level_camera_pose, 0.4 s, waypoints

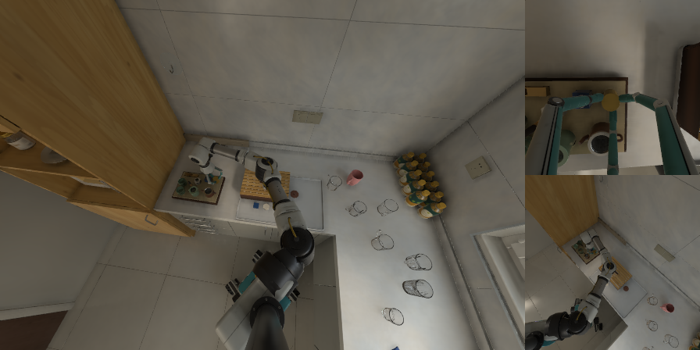R -310 1006 574, 6 99 8, 78 0 -63, 29, tips 0 -26 199, 17 10 199, -14 10 199. Base. Head -46 59. Camera 1075, 0 86 51, 100 0 0
R422752393506599508578500437029t500500500i500500500m500500500 B500500500 E500500

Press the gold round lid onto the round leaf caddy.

R423750394507599508578499437015t500524493i470479485m528481487
